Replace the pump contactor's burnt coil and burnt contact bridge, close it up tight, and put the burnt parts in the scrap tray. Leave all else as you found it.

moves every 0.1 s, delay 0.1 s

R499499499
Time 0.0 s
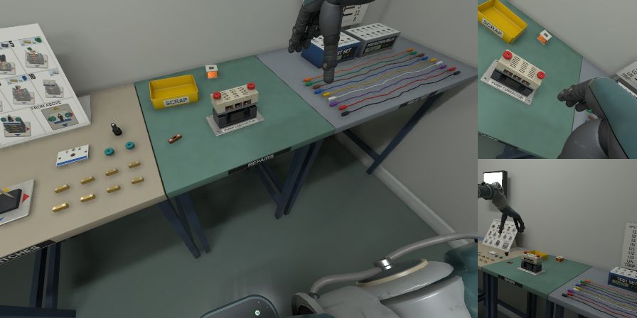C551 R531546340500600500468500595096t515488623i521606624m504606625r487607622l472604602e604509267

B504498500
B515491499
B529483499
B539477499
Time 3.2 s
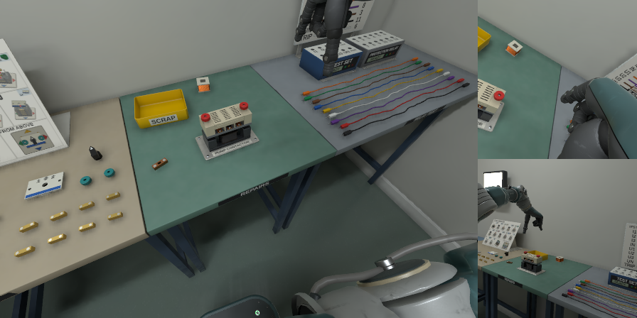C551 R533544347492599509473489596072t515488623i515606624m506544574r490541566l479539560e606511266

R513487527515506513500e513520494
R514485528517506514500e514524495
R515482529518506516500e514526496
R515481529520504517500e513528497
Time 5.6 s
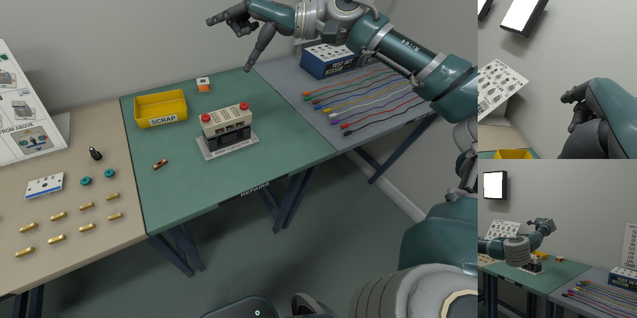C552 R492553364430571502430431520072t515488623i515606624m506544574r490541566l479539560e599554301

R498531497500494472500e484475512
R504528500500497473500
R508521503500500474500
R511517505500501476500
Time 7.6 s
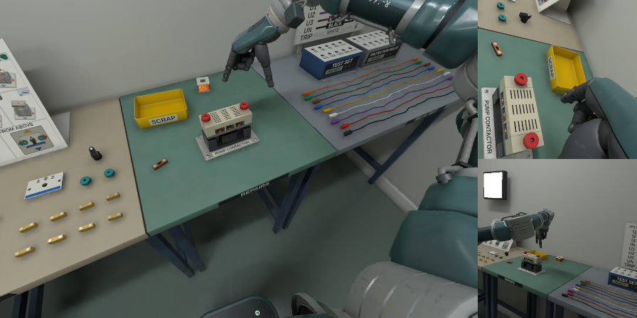C552 R503572367500600500402500520072t515488623i515606624m506544574r490541566l479539560e586532308

hold
R499502499t500502500i500499500
R499504499t500507502i500493502
R499506498t500512501i500488501
R499506498t500515501i500485501
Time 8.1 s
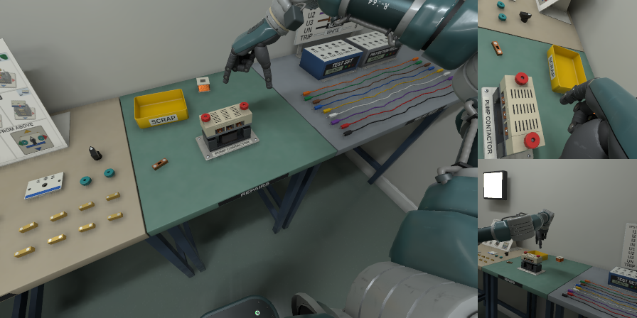C552 R503573367500600500402500520065t515492624i515601625m506544574r490541566l479539560e586533308

R499505498i500488500
R500505499t500510500i500488500
R500505499t500511500i500488500
R499506498t500511500i500494500
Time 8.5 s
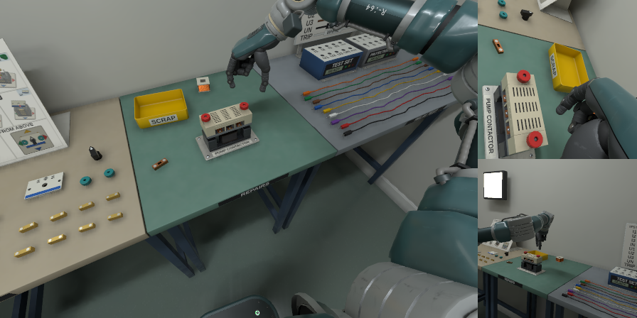C552 R503576367500600500402500520037t515510625i515581626m506544574r490541566l479539560e587534309

R499505498t500508500i500495500
R499505499t501510499i501487498m500500499r500500499l500500499
R500505499t500498500i500498500m500499500r500499500l501500500
R500506499t500505499i500496499m500499500
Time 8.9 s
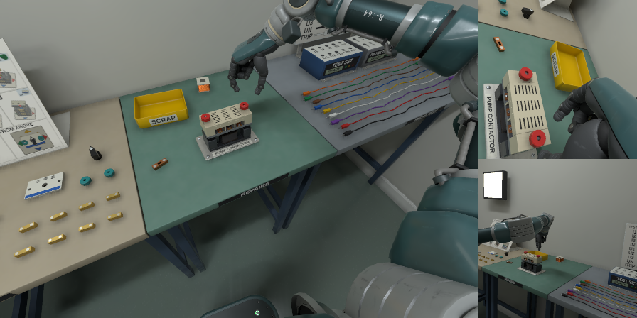C552 R503579367500600500402500520022t516520624i516571625m506543574r490540565l479539559e587535309

R500506498t499498500i499505501m500500501r500500501
R499505498
hold
R499500499t500499500
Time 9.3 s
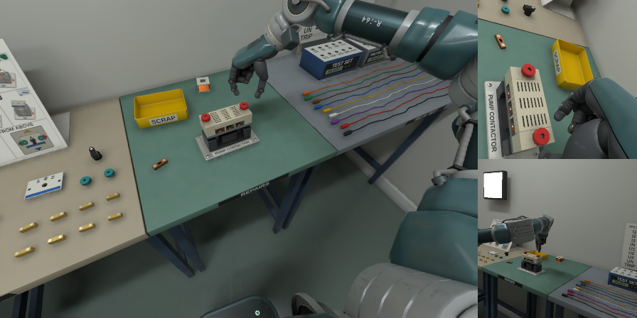C552 R503581367500600500402500520026t515518624i515575626m506543575r490540566l479539560e587536309

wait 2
Rt500503500i500496500
R497501499t500507499i500493499m500500499r500500499
R496503500500499499500t502524494i503476493m500500497r500500498l500500498
R496504500t500503500i500496500m500501500r499500500l499500500
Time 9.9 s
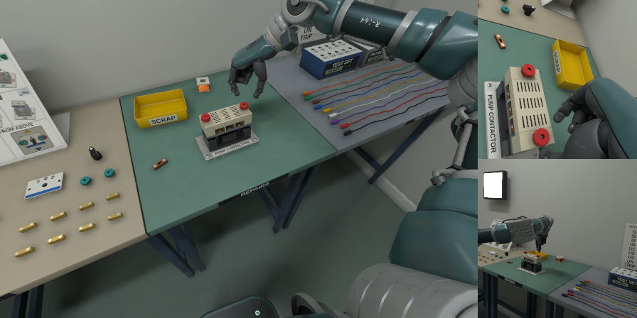C552 R502582367500600500402500519011t515528623i516564624m506543573r490540565l479539559e586536309

R497504499t500494502i499507502m500500501r500500501
R499505498t499489503l500500501
R500505498
R500505499
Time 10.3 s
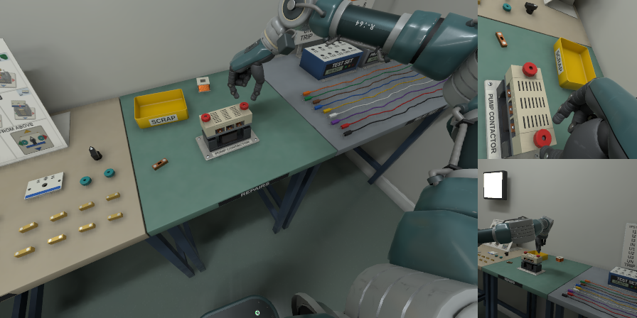C552 R502584367501600500402501519019t515523625i515570626m506544574r490540566l478539560e586536310

R499505499
R499506499
R499505498
R499505498
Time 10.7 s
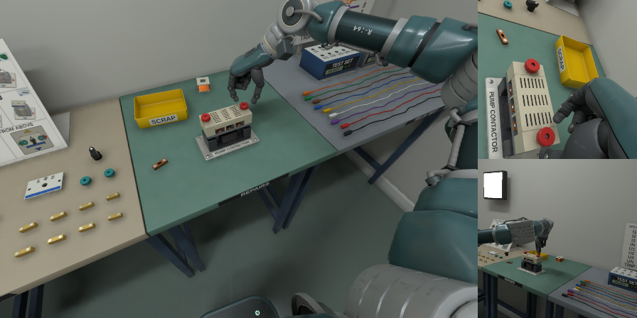C552 R502586367501600500402501519020t515523625i515571626m506544574r490540566l479539560e586537310

R499505499
R500505499
R500505499
R500505498501500500500
